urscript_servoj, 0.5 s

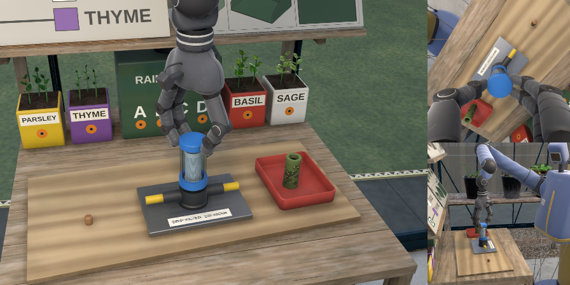R joints 123 11 -106 105 -72 29 158, 658 104 167, 0 0 -100, 90 44 0, 41, tips 0 -32 176, 15 31 177, -15 32 178. Torso joints 467. Camera -59 382 648, 77 -34 -54, -39 -92 3
servoj([2.1524, 0.1976, -1.8475, 1.8412, -1.2639, 0.5037, 2.7532])
rq_move(187)
set_thumb([0.000, -0.032, 0.176])
set_index([0.015, 0.031, 0.177])
set_middle([-0.015, 0.032, 0.178])
set_torso([0.467])

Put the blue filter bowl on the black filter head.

servoj([2.1649, 0.1978, -1.8639, 1.8446, -1.2416, 0.5121, 2.6328])
rq_move(175)
set_thumb([0.000, -0.036, 0.176])
set_index([0.015, 0.035, 0.178])
set_middle([-0.015, 0.036, 0.178])
set_torso([0.466])
